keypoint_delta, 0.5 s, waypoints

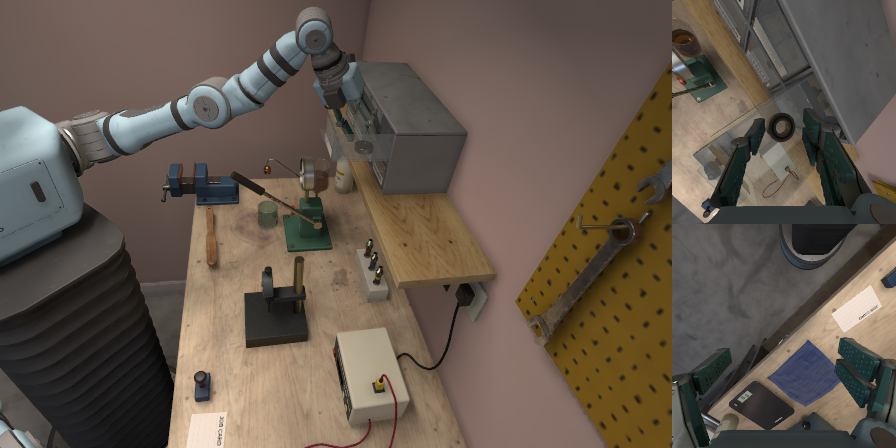R -282 702 129, 0 100 0, 56 0 83, 120. L 96 398 764, 49 86 15, 84 -42 -36, 48. Camera 928, 7 66 75, 99 -10 0

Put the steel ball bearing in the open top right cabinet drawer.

R499500500501500499501500499 L459426492540467491498506515
